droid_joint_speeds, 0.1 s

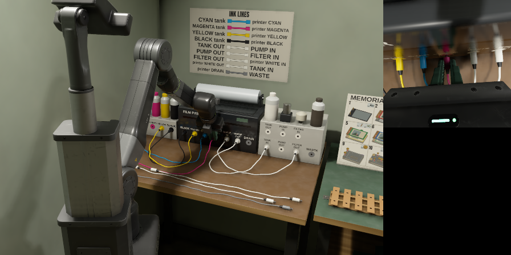R joints 27 44 79 2 29 -4, 611 -344 60, 44 -20 -87, -41 -91 0, 11. Torso joints 365. Camera -968 -224 737, 93 -1 -37, -1 -100 0

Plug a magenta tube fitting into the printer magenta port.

[0.01, 0.04, -0.09, 0.00, 0.04, -0.01, 1.00, 0.000]
